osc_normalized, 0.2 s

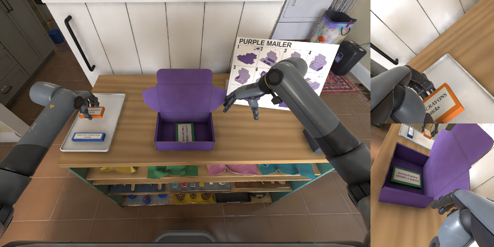R 559 -217 968, -8 -8 -99, 49 87 -11, 96, tips 17 -13 122, 29 106 123, 6 107 124, -18 107 121. L 620 411 906, 0 1 -100, -100 0 0, 50, tips 17 -13 124, 27 -80 124, 6 -80 124, -15 -79 121. Base. Head 0 53. Camera 125 0 1464, 61 0 -80, 0 -100 0

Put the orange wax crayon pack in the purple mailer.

[0.000, 0.000, 0.000, 0.000, 0.000, 0.000, -1.00, 0.000, 0.000, 0.000, 0.000, 0.000, 0.000, 0.000, 0.000, 0.000, 0.000, 0.000, 0.000, -0.031, -0.053, 0.036, 0.000, 0.000, 0.000, 0.26, 0.000, 0.000, 0.000, 0.000, 0.000, 0.000, 0.000, 0.000, 0.000, 0.000, 0.000, 0.000, 0.000, 0.000, 0.000, 0.000, 0.000]
